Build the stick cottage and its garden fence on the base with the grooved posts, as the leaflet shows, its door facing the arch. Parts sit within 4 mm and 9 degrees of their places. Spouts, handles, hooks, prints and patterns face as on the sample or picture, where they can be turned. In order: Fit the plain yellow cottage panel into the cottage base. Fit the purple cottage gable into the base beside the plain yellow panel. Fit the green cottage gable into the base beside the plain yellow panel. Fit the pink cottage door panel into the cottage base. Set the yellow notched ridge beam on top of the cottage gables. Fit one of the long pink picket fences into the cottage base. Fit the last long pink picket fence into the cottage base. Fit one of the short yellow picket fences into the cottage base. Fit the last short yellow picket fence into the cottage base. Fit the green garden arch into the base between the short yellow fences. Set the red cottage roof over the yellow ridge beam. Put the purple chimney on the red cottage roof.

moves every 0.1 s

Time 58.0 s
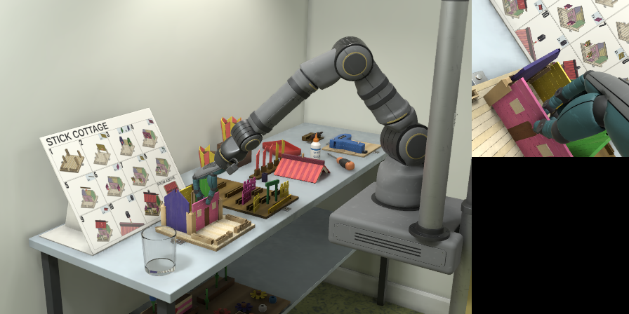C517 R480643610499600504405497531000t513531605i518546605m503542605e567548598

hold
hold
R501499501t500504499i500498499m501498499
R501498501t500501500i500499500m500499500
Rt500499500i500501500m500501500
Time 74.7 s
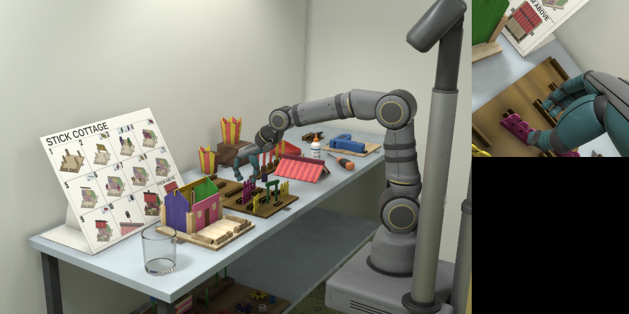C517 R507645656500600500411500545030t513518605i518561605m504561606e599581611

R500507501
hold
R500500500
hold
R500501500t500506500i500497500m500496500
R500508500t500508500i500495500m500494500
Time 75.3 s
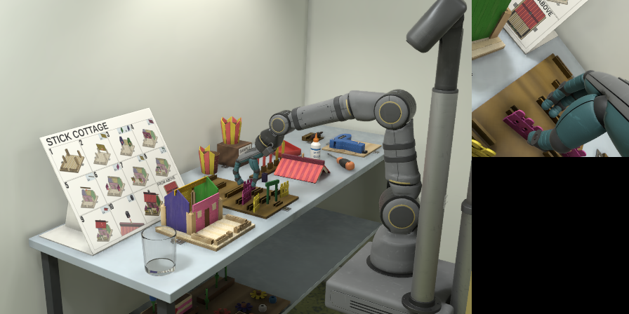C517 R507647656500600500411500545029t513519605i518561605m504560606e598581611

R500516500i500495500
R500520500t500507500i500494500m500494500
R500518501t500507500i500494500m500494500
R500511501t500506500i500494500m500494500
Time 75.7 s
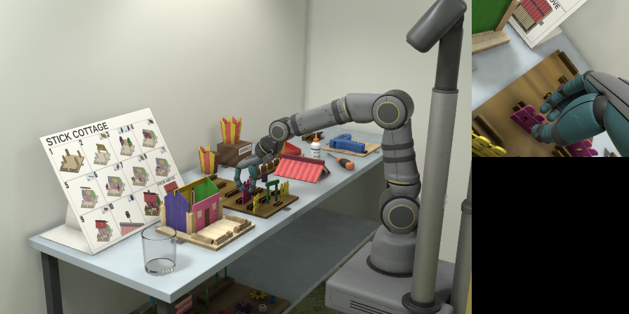C517 R507652656500600500411500545013t513528605i518554606m504553606e597581611

Rt500507499i500494499m500494499
Rt500507499i500494499m500494499
Ri500495500m500494500
Rt500500499i500499501m500497500
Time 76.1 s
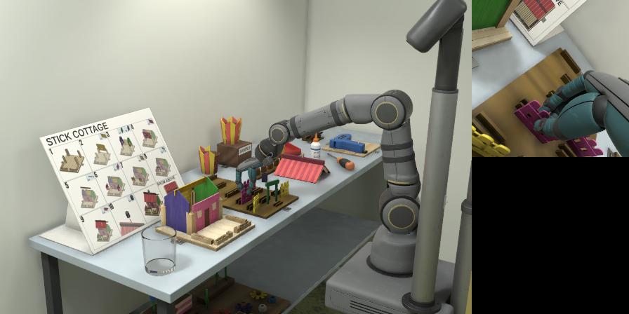C517 R507654656500600500411500545002t513533605i518548605m504547606e596581611

Rt500505498i499499499m500500499
Rt500506498
Rt500508498i500497498m500499499
Rm500497499
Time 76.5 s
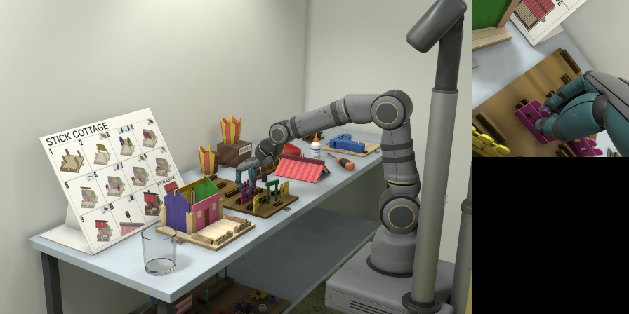C517 R507654656500600500411500545002t513534604i518549605m504548605e596581611

Rt500505499i500496499
hold
hold
hold
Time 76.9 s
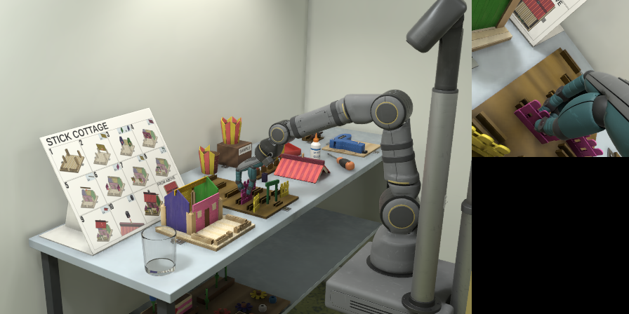C517 R507654656500600500411500545001t513534605i518548605m504547605e596581611

hold
R499501500
hold
hold
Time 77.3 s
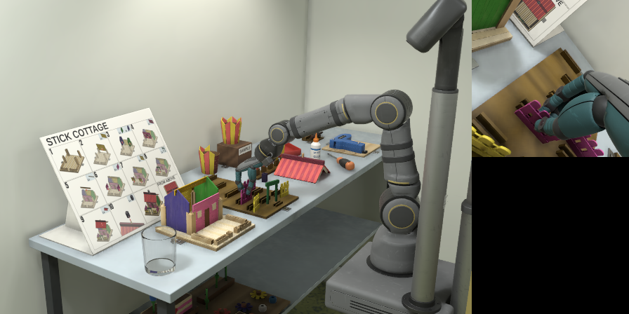C517 R506654656500600500411500545001t513534605i518548605m504547605e596581611

hold
R500492501
R500483499500499500500
R497472493500495501500
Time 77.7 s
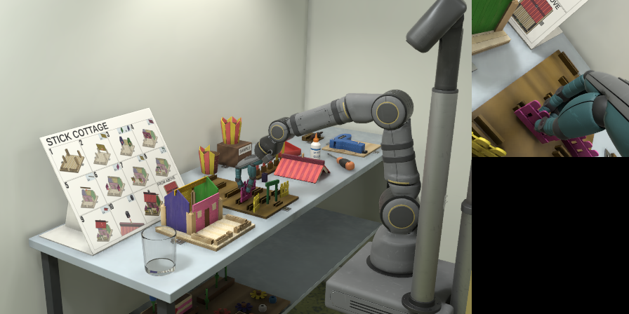C517 R506650656500600500411500545001t513534605i518548605m504547605e597581611

R493468484500490501500
R488470474500484500500
R485474467500480500500
R484478463500478500500
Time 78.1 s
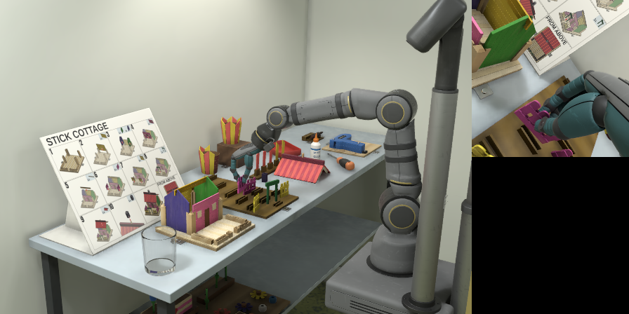C517 R503641647500600500404500528001t513534605i518548605m504547605e599581610

R484480463500477500500
R484481463500477500500
R484481463500476500500
R484481463499477500500
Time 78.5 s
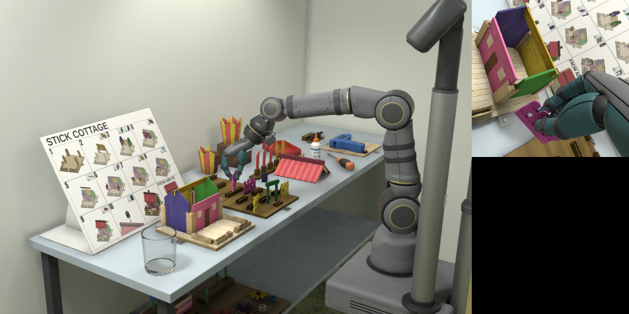C517 R498634634500600501400500500001t513534605i518548605m504547605e598581610

R484481463499477500500
R483481463499477500500
R484481463500477500500
R484481463500477500500
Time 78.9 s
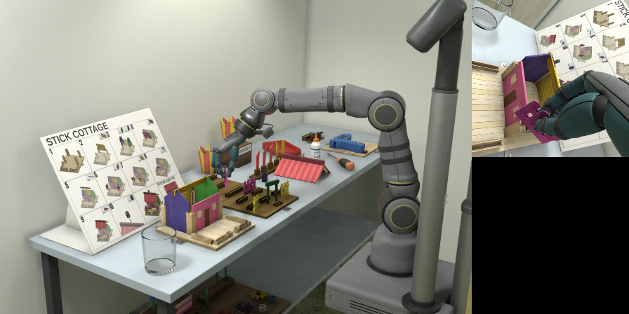C517 R492628620500600500404500473001t513534605i518548605m504547605e593582610

R484481464500477500500
R483480464499477500500
R484481464499477500500
R484483463499477500500
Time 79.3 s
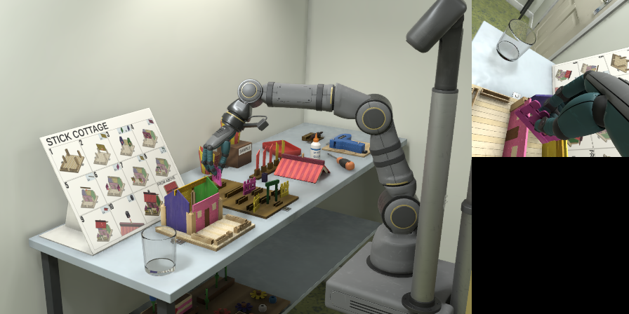C517 R487621608500600500414500448001t513534605i518548605m504547605e585584610

R484486463500477500500
R484493463500477500500
R484502464500477500500
R486515469499480500500e474514495
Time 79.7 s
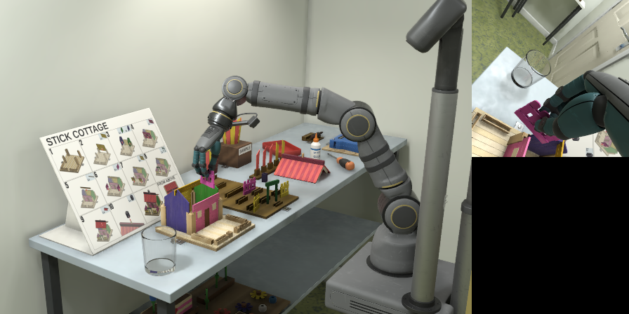C517 R482619594500600501432501427001t513534605i518548605m504547605e575588609

R488526474499484501500e481511494
R492533483499489501500
R496536490
R499536497500497500500
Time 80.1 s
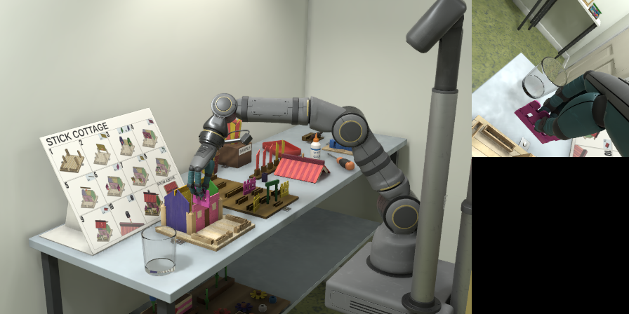C517 R479630588500600500442500419001t513534605i518548605m504547605e570591607

R500535499
R500534501
R500532501
R500528501
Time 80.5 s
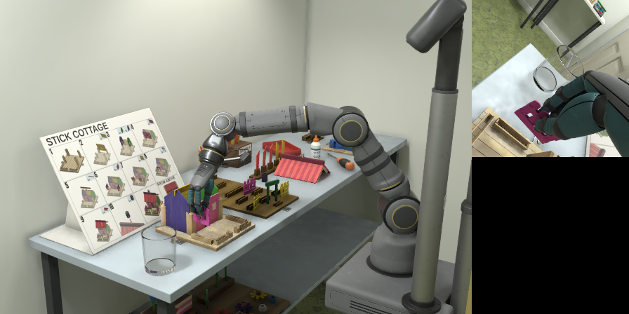C517 R479642588500600500442500419001t513534605i518548605m504547605e570591608

R500523501
R500514501
R501507501
hold
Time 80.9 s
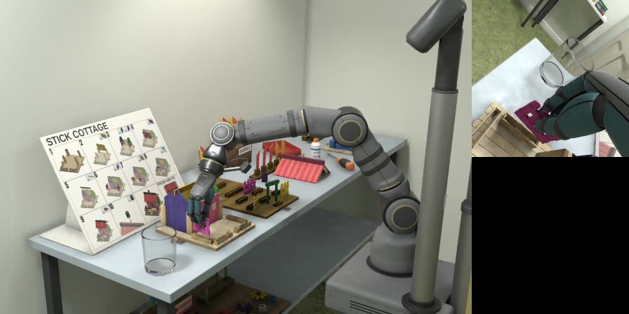C517 R479647588500600500442500419001t513534605i518548605m504547605e570592608

hold
R500499501
R500499501500499500500
R500500501500493500500
R501501502500487501500
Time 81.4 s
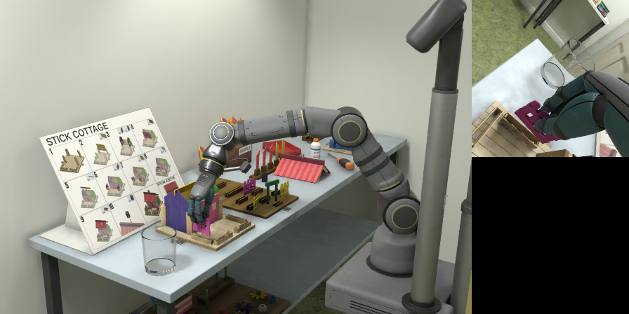C517 R479647588500600500445500416001t513534605i518548605m504547605e569592608

R501503502500488501500
R501504502
R501507500
R501509501
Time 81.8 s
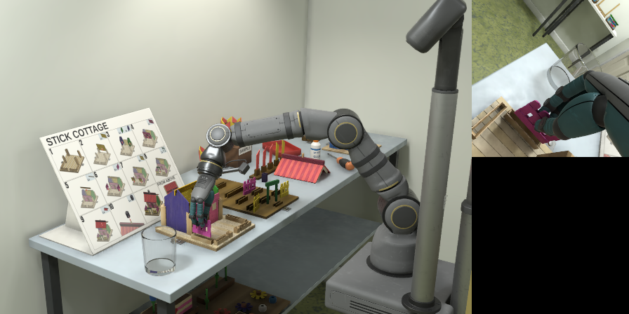C517 R480649588499600500453500412001t513534605i518548605m504547605e567593609

R500510501
R500510501
R500509501
R500507501
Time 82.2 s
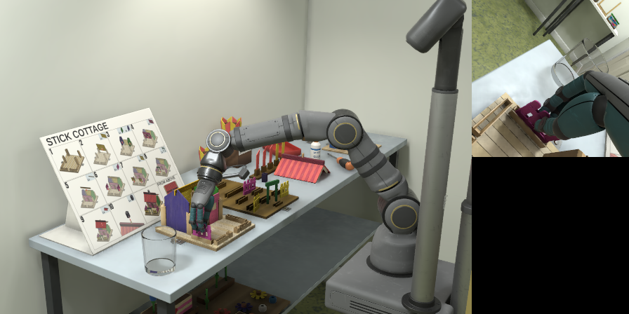C517 R479653588499600500452500412001t513534605i518548605m504547605e567594609

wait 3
Rt500503499i500499500m500499500
R500499501t499500500i500500501m500499500
R500498501t500499500i500501500m500501500
R500496501t500498500i500502500m500502500
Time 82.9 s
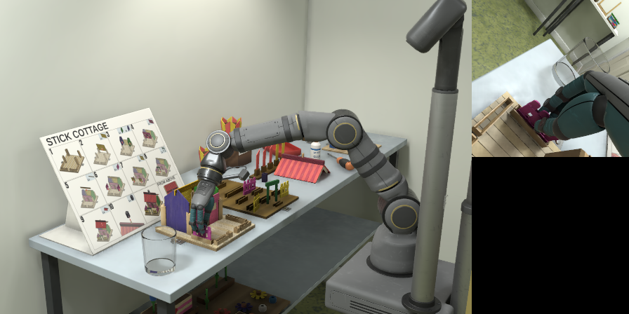C517 R479653588499600500452500412003t513533605i518549606m504547606e567594609

R501489501t500498500m500503500
R501480502500501500500t500497500i500503500m500503500
R504465508500504500500t500490500i500508500m500508500
R506456516500509500500t500486500i500513500m500512500
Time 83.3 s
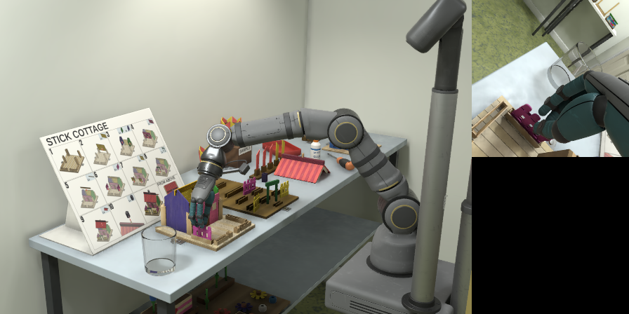C517 R480647589499600500451500413010t513529605i518552605m504551606e568593609

R510457527500515500500i500510500m500509500
R513466534500520500500t500493500i500504500
R514479538500523500500
R515487540500524500500
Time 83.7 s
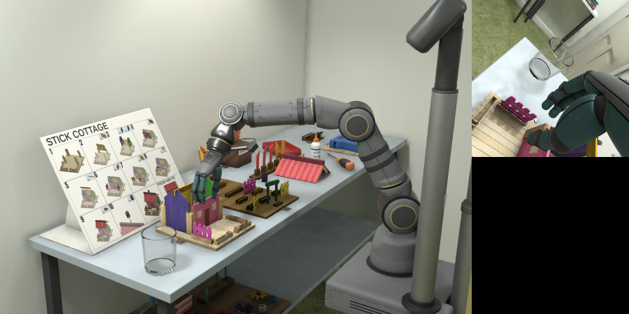C517 R483635599499600500434500425030t512518605i518561606m504560606e576588610

R515493541500524500500
R515495541499524500500
R515495540500524500500
R515495540500524499500
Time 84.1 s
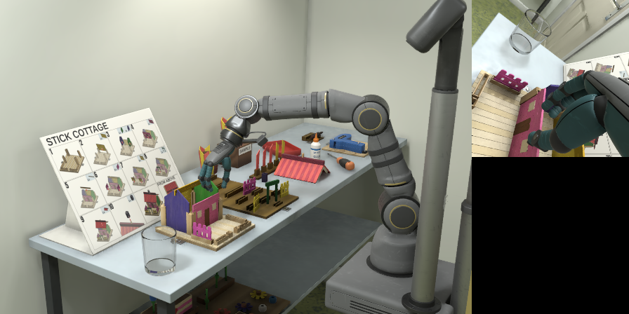C517 R488633613499600500416499446030t512518605i518560605m504560606e585584611

R515495540500524499500
R515495540500524500500
R514495540500524500500
R514495540500524500500
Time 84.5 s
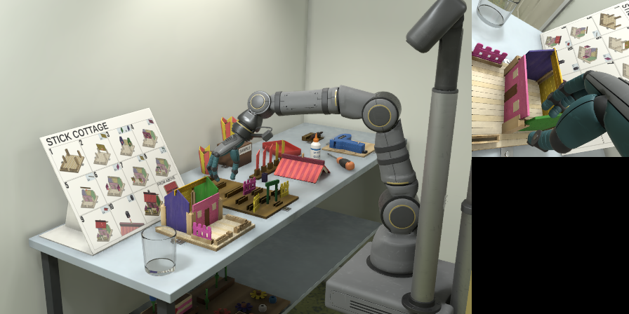C517 R492631626499600500404499472030t512518605i518560605m504560606e591583611

R514495541500524500500
R515496540500524500500
R515495540500524500500
R515496540500524500500
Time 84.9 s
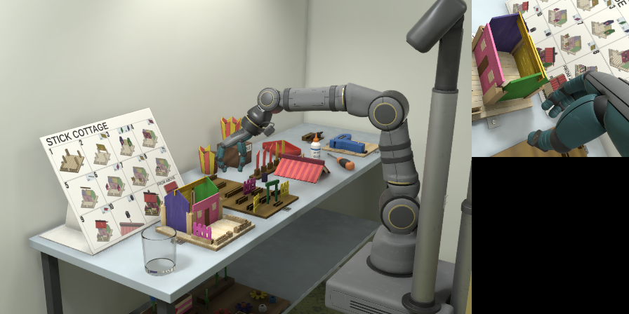C517 R497630640499600500400499500030t512518605i518560605m504560606e595582611

R514495540500524500500
R514496540500524500500
R514496540500524499500
R515497540500524499500
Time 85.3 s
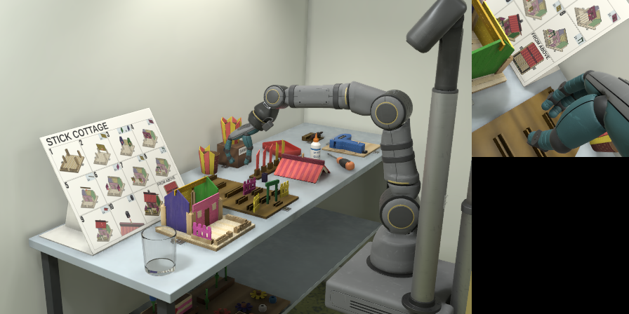C517 R502628654499600500404500529030t512518605i518560605m504560606e596581612

R515502540501524500500
R515508540501524500500
R513518537500522500500
R511528533500519500500
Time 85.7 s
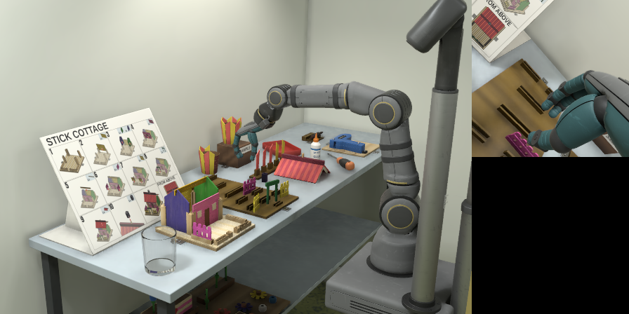C517 R506630667500600500416500554030t512518605i518560605m504560606e595582613

R508535524500514500500
R506537517500510500500
R503533508
R502527504
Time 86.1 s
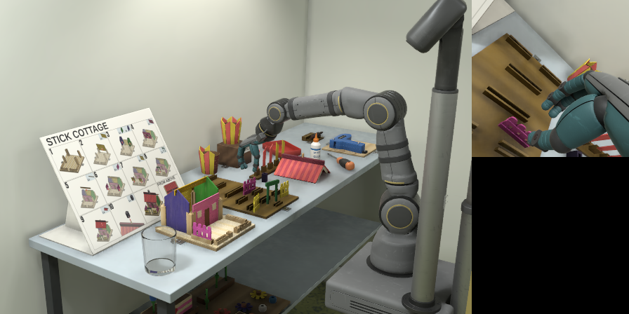C517 R508642674500600500424500566030t512518605i518560605m504560606e593582614

R501517501
hold
hold
hold
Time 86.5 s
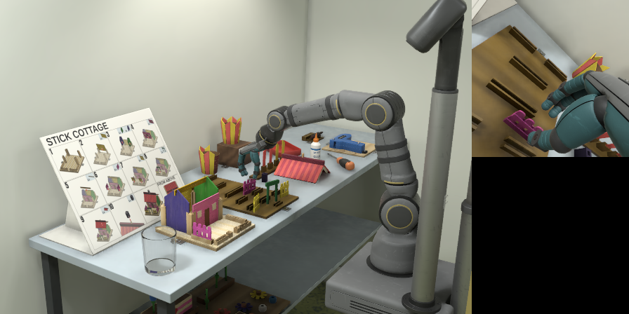C517 R509647674500600500425500566030t512518605i518560605m504560606e592583614

R500508500t500507500i500497500m500496500
R500516501500501500500t500509500i500494500m500494500
R500521501
R499518501t500508499i500494500m500494499
